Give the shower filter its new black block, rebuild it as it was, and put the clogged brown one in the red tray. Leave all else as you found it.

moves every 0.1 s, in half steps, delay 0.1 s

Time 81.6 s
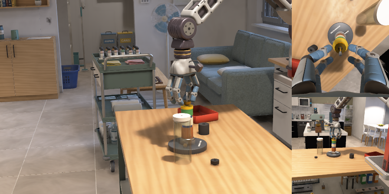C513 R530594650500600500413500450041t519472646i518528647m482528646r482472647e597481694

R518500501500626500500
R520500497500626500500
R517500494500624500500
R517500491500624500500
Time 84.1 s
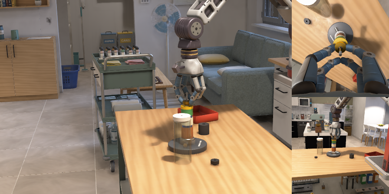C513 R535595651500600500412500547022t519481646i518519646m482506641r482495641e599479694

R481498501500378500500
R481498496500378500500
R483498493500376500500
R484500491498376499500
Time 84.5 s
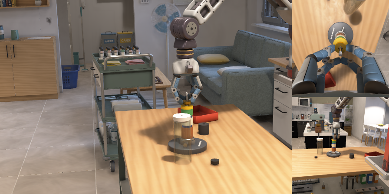C513 R531595651500600501406500466022t519482647i518519646m482506641r482495641e597481694

R487500486498376499500
R490498485500378500500
R495498481499378502500
R499500481500376500500
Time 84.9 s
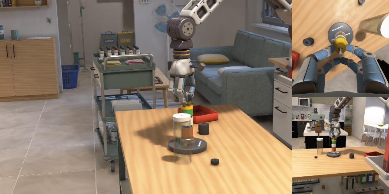C513 R528595648500600500464500407022t519482647i518520646m482506641r482495641e596484693

R502498480500376500500
R506498481500378500500
R512498484500378500500
R513500485501376498500
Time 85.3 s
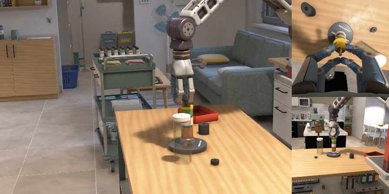C513 R528594645499600500546500411022t519482647i518519646m482506641r482495641e596485691

R516500488501376498500
R518500492501378498500
R521498496500378500500
R520500498500382500500
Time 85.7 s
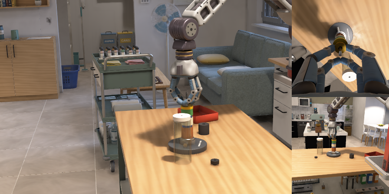C513 R531594642500600500597500476022t519482647i518519646m482506641r482495641e598484690

R516500500500406500500
R512500502500434500500
R505498503500466500500
R503494502
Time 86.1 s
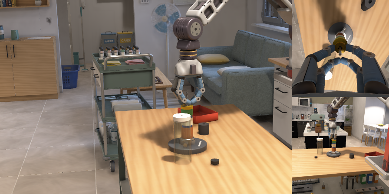C513 R534594642500600500594500535022t519481647i518519646m482506641r482495641e599482690

R502492501
R500490500500500500500
R500494500
R500496500
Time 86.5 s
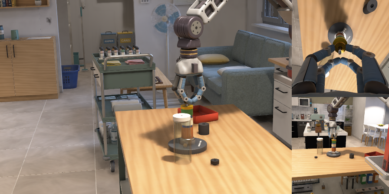C513 R534593642500600500593500537022t519481647i518519646m482506641r482495641e600481690

R500498500
hold
Rt500517492i500477491
hold
hold
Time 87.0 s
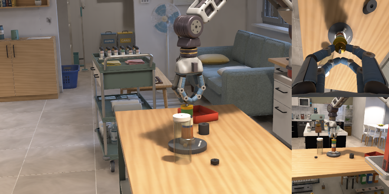C513 R534593642500600500593500537022t519481646i518519646m482506641r482495641e600481690

R500488500
R502474501
R500452500
R500442500
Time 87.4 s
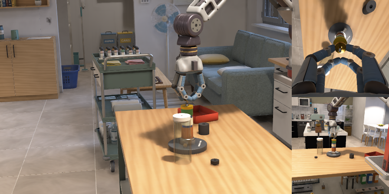C513 R534589642500600500593500537022t519482646i518520647m482506641r482495641e601479691

R504444498
R513462494501504498500
R529488482501510498500
R545512470500520500500
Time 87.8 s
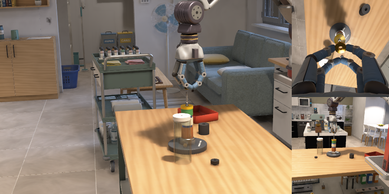C513 R536580642500600500594500535022t519482646i518520647m482506641r482495641e604475692

R559536460500532500500
R566554457500544500500
R569568456500550500500
R568574458500552500500t500516494i501475490
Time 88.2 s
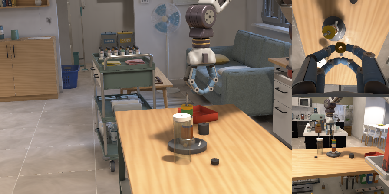C513 R547588634500600500599500512022t519482646i518520647m482506641r482495641e608476686

R562578459500552500500
R559584462500552500500
R554588466500552500500
R547592469500552500500
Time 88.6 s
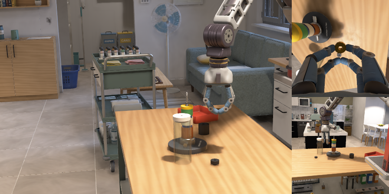C513 R560604626500600500597500476022t519481646i518519647m482506641r482495641e610482678

R539598476498552499500
R533602482498550499500
R522596490500538500500
R511586493500522500500
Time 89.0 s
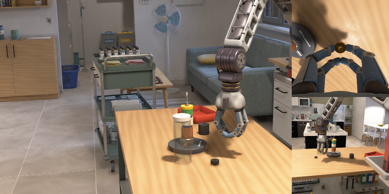C513 R568624621500600500583500444022t519481646i518519647m482506641r482495641e609493670

R505562496500510500500
R501538498
R500516500
R499508502
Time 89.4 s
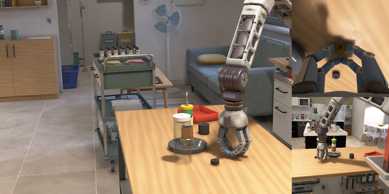C513 R569635621500600500579500438022t519481646i518519647m482506641r482495641e607500667

hold
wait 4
R500502500499502502500t500509497i500487496m500496498r500504498
R500502500499504502500t500501500i500499500m500499500r500501500
R500502500500504500500t500499500i500501500m500501500r500499500
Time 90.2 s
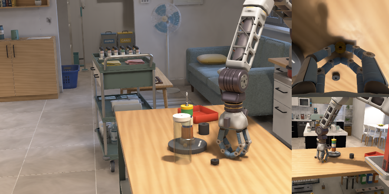C513 R569635621500600500578500438023t519481647i518519647m482506641r482494642e607499667

hold
Rt500500499i500501500m500501500r500499500
Rt500499500i500501500m500501500r500499500
Rt500495499i500505500m500505500r500495500
Rt500491500i500510500m500514503r500485503
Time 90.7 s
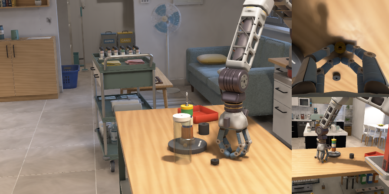C513 R569635621500600500577500437028t519478646i518521646m482509642r482492642e607500667

Rt500488500i500514500m500519504r500481504
R500500500t500494500i500514500m500516503r500484503
Ri500511500m500510502r500490502
R500494500i500508500m500506501r500493501
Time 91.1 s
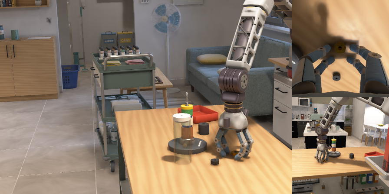C513 R569635621500600500577500437051t519468646i518535646m482528646r482473646e607500667

R500480500t500496500i500509500m500507501r500492501
R498456499500502500500t500493500i500505500m500510500r500490500
R497428501500506500500t500490500i500504500m500511500r500489500
R493406505500514500500t500489500i500505500m500512500r500488500
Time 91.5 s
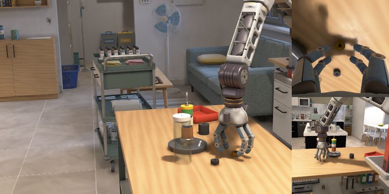C513 R568628621500600500576500435065t519461646i518542646m482537646r482463646e608494669

R485390510500526500500t500489500i500508500m500512500r500488500
R475384516500534500500t500491500i500508500m500510500r500490500
R468384521500536500500
R459388527500536500500
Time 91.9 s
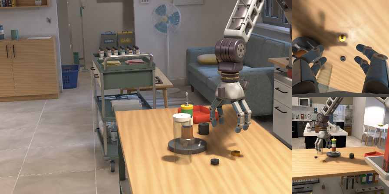C513 R564605624500600500561500421085t519450646i518550646m482550647r482450647e612481677

R450394531501538498500
R441400538501538498500m500501500
R432408542500538500500
R424418549500536500500
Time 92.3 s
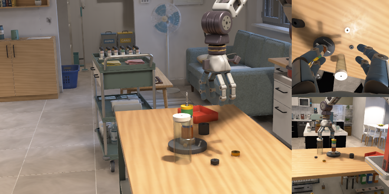C513 R553584631500600500539500408086t519449646i518551646m482551647r482449647e611473687

R414430554500536500500
R411450555502534501500
R414474554502532501500
R429504544500524500500
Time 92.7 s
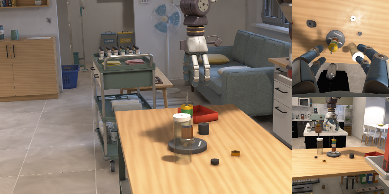C513 R536574642500600500515500401086t519449646i518551646m482551647r482449647e605474694

R446530534500516500500
R471540518500510500500
R486538508
R497524501
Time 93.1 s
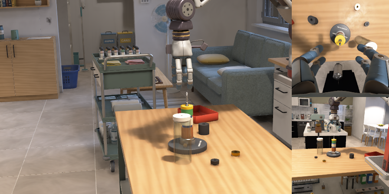C513 R528580647500600500507500400086t519449646i518551646m482551647r482449647e599478695

R500514500
R500508500
hold
hold
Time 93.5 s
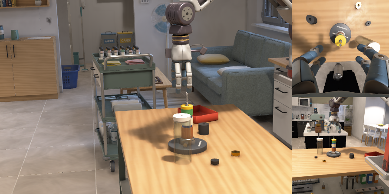C513 R528582646500600500507500400086t519449646i518551646m482551647r482449647e599479694

hold
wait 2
R500510500t500504500i500495500m500496500r500503500
R500522500t500508500i500492500m500493500r500507500
R500544500t500510500i500489500m500490500r500510500
